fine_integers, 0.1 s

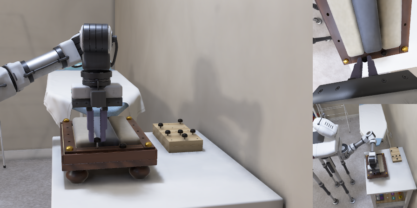R 553 -266 115, 0 0 -100, 100 0 0, 15. Base. Camera 464 -1185 384, 24 95 -20, 97 -24 2
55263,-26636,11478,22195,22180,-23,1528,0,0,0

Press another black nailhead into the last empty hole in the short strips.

55164,-26622,10378,22195,22170,-28,0,-1,0,0
